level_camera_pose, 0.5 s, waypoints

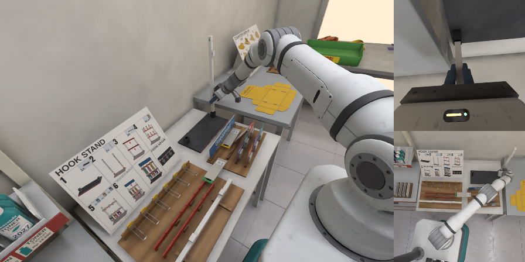R 46 567 941, -55 75 37, -56 -1 -83, 16. Base. Camera 1415, -5 64 76, 100 8 0
R511642485445575537444499417016 B500500500

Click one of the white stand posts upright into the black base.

R512649485445575537443500418000
